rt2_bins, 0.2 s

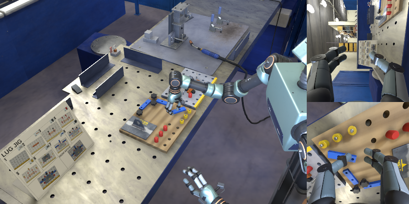R 535 -372 76, 1 0 -100, 77 64 0, 30, tips 0 -24 145, 12 23 146, -12 23 146. L 501 200 256, 65 -76 2, 5 2 -100, 55, tips 0 37 145, 12 -35 146, -12 -35 146. Base. Camera 589 884 1283, 4 -74 -67, -100 -3 -3

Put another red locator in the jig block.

0 148 163 128 128 129 123 195 128 128 128 128 128 128 128 128 128 128 128 128 128 128 128 143 128 128 128 128 128 128 128 128 128 128 128 128
